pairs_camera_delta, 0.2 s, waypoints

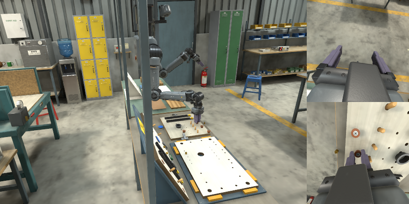R 358 154 1656, 4 93 37, -85 23 -48, 21. L 523 -422 2244, 70 58 42, 19 42 -89, 94. Base. Camera 821, -4 -93 -37

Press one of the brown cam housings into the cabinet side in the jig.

R: position x=+9 y=-10 z=-28 rotation rx=-0.1 ry=-3.1 rz=-1.9 grip=-21 | L: position x=+0 y=+0 z=+0 | base forward=+0 left=+0 turn_left=+0.0
